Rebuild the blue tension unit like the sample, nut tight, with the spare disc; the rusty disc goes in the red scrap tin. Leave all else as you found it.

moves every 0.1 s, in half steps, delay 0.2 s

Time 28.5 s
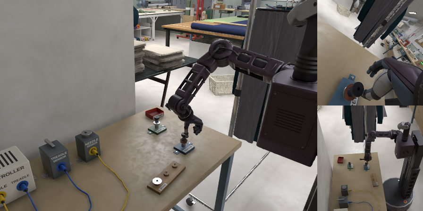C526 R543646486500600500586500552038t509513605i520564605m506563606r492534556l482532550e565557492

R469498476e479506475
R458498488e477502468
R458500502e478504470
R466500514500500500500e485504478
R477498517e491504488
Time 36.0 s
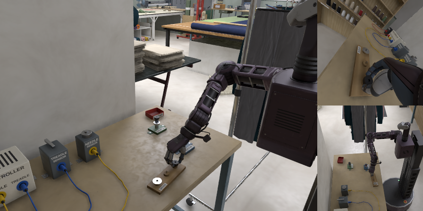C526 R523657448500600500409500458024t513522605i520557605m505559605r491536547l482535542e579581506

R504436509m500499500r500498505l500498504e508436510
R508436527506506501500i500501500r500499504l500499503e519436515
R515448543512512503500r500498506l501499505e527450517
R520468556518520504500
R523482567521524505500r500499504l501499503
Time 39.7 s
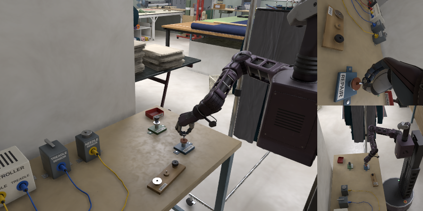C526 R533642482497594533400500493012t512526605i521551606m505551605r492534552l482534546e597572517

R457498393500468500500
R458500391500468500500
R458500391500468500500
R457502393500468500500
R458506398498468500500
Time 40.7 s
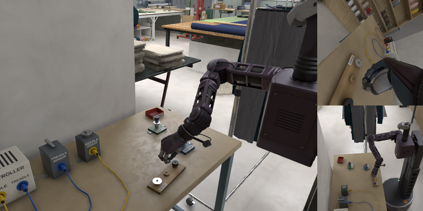C526 R514646437483594529415500448012t512526605i521551606m505551605r492534552l482534546e566576495

R502520499
hold
hold
hold
hold
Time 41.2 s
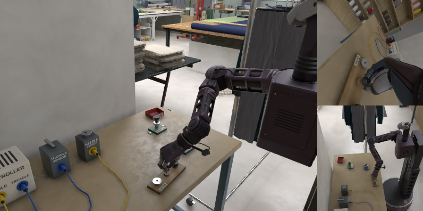C526 R514653436482594528415500448012t512526605i521551606m505551605r492534552l482534546e565583493

hold
R499506498
R499512498
R499516498
R500514498
R500510498
R500506498
hold
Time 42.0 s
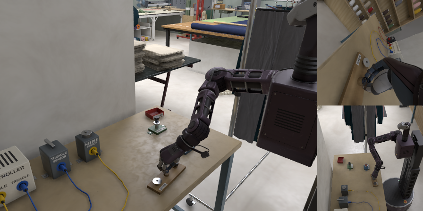C526 R513656436482594528415500448012t512526605i521551606m505551605r492534552l482534546e565585492

hold
hold
R500500498t501503499i499498499m500499499
R500502498t501500500i500499500m500499500
Rt500498500i500502500m500502500
R500498498t500496500i500505500m500505500
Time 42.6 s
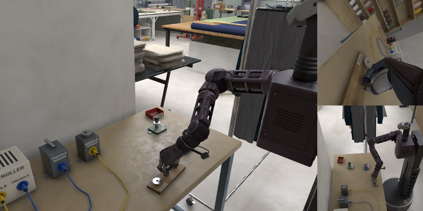C526 R513657436482594528415500448012t512526605i521551606m505551605r492534552l482534546e565585492

R500482498t500490500i500512500m500512500r500500501l500500501
R500462498i500512500m500511500r500500502l500499502
R503440505i500508500r500499502
R507426512498502500500t500498500r500500502l500499502
R509438521494514501500r500500502
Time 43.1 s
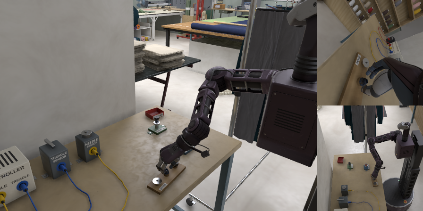C526 R513653436482594528415500448030t513517605i521561606m505560605r492534553l482534547e565583493

R510460525487526501500i499500500
R512482529485534503500l501500501
R511490531485536505500
R512494529486532505500
R512496528489526504500
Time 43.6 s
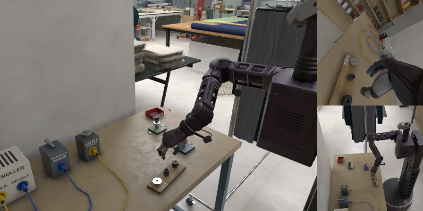C526 R516641442485596523407494464035t513515605i520564606m505563605r492534555l482533550e571577500

R508498516493516503500
R503500505
R499502498500502500500
hold
hold
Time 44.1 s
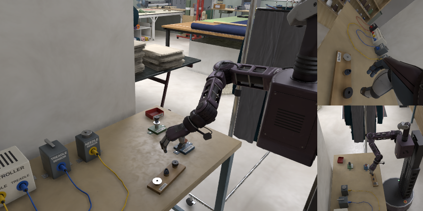C526 R518640447486597518403490480035t513515605i520564606m505563605r492534555l482533550e574579503

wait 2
Rt500497500i500503500m500496498
Rt500490501i498512501m499485489
Rt500481500i496520500m499475473
Rt500478498i495521498m500479465
Rt500483497i495514497m501488469
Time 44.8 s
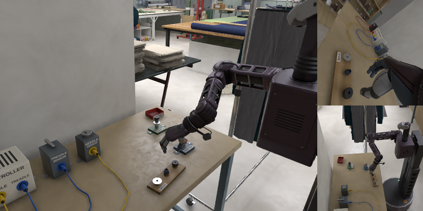C526 R518640447486597518403490480037t513513605i519567606m505558602r492534555l482533550e574580503

Rt500490498m501496485
Rm500498494
Rm500500497
hold
R503498503498504500500t500509500i499491499
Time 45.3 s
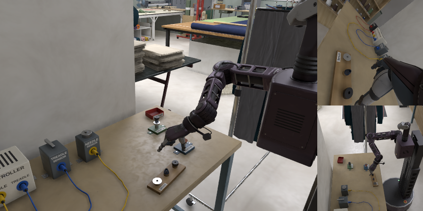C526 R518640447486597518403490480060t512489603i513588604m505536565r492534555l482533550e574580503

R505498512494512501500t500512497i499483490
R509500521491520502500t500513494i500483488
R512500528487526503500t500513487i501489488
R514500534485532505500t500510489i500497495
R516498539485536505500t500504494i500498499
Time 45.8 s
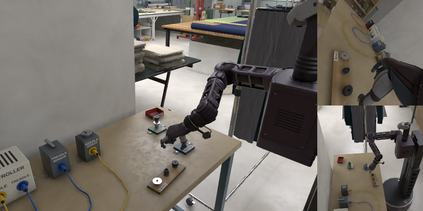C526 R519640450487598515401489490038t513502600i513570594m505536563r492534555l482533550e576581504

R517500539485536505500t500503497e530506520
R516500539485536505500t500501500i500497499m500500499e524492518
R516500537485536505500t500501499i500500499m500500499e519484515
R516500539485536505500m500501500e519480515
R517498539483536504500i500501500m500500501e523482516
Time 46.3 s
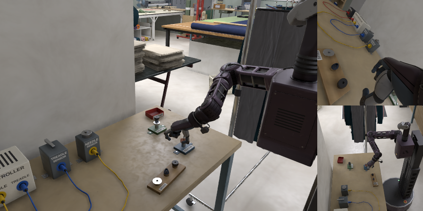C526 R523640460486599505403486522028t513511591i513567591m505536562r492534555l482533550e584583509

R517500539483536504500e523482516
R516500537485536503500e518482512
R516500539485536503500e516478510
R516500537485536505500e518482510
R518500537485536505500e522480513
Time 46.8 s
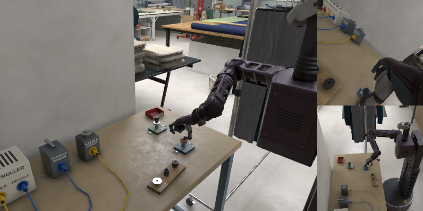C526 R527640470483598495416488552029t513511591i513567591m505537563r492534555l482533550e589579513

R518500537485536505500e520482511
R516500537483536504500e519482509
R513502530483536502500e509480504
R511504523485536503500e503484503
R509520521489528504500e502498500
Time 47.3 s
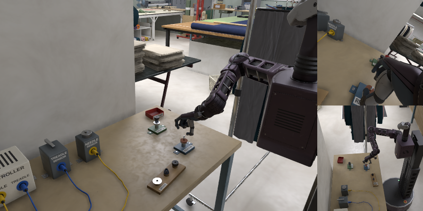C526 R531641479476596487437495577029t513511591i513567591m505537563r492534555l482533550e594574516

R509550521493516503500
R508566518
R506564510
R502546500500500500500
R499526498
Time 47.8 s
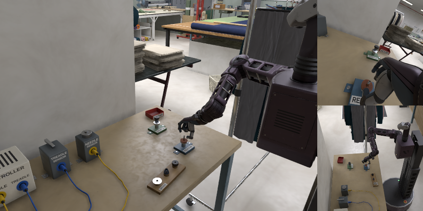C526 R533650485472595484450500587029t513511591i513567591m505537563r492534555l482533550e596577516

R499512498
R500502498
hold
hold
hold
hold
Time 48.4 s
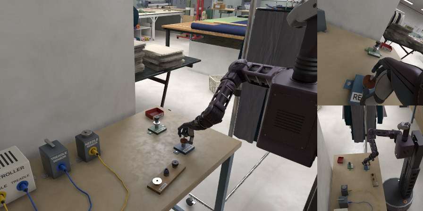C526 R533655485472595484451500587029t513511591i513567591m505537563r492534555l482533550e596581516

R500502498t500505500i500495501
R500504498
Rt501505500
R500500498t501503500i501495500
Ri501495500
Ri501495500
Rt500502500i500495500
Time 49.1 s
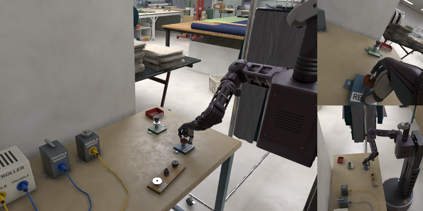C526 R533656485472595484451500587021t514516591i514562592m505537563r492534555l482533550e596582516

Rt500504500i500495500
Rt500501500i500499500
Rt500503499i501496498m500500498r500500499
Rt500504498i501495497m500500497r500500497l500500498
hold
R500490498t500505498i501493497m500500497
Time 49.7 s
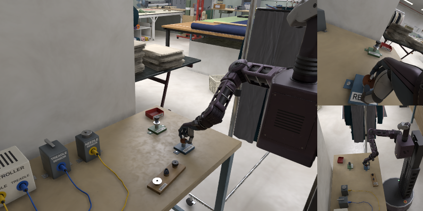C526 R533656485472595484450500587017t514517591i514558592m505537562r492534555l482533550e596582516

R500480498i501493498m500500497r500500498l501500498
R500470498r500500498
R499468498
R499466498m500500497r500500498l500500498
R499464498
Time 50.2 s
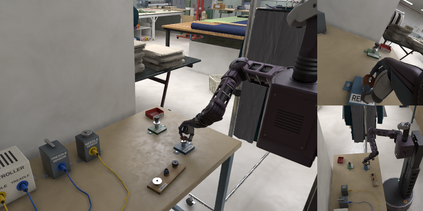C526 R534651485472595484451500587017t514518591i514558593m505537558r492534551l483533547e597579517

R500454498
R497442505
R486446532501502502500m500501499r500501499l500501499e519456507
R473460563505504505500e525464508
R460478591506508508500e525478508
